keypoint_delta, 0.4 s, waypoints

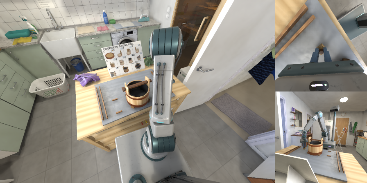R 188 638 524, 1 100 0, -19 0 -98, 16. Base. Head -18 51. Camera 1548, 0 78 63, 100 0 0

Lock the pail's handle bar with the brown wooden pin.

R500494500497501484503501516 B500500500
